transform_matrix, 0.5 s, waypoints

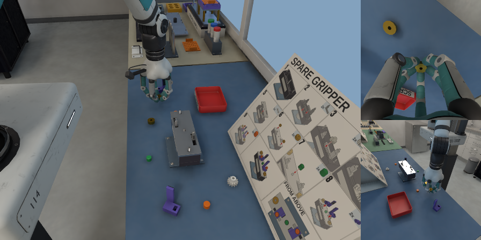R 326 476 47, 0 -1 -100, 32 95 0, 19, tips 0 -17 146, 16 -5 146, 10 14 146, -11 14 146, -16 -5 146. Camera 364 -261 548, 4 77 -64, 100 -6 0
matrix: -0.946 0.323 0.001 0.326 0.323 0.946 -0.005 0.476 -0.003 -0.004 -1.000 0.047; gripper: 0.019; thumb: 0.000 -0.017 0.146; index: 0.016 -0.005 0.146; middle: 0.010 0.014 0.146; ring: -0.011 0.014 0.146; little: -0.016 -0.005 0.146

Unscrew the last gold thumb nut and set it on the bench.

matrix: -0.883 0.469 -0.004 0.320 0.469 0.883 0.000 0.488 0.003 -0.002 -1.000 0.015; gripper: 0.004; thumb: 0.000 -0.005 0.139; index: 0.002 0.004 0.137; middle: 0.001 -0.002 0.135; ring: -0.001 0.001 0.136; little: 0.001 0.000 0.136
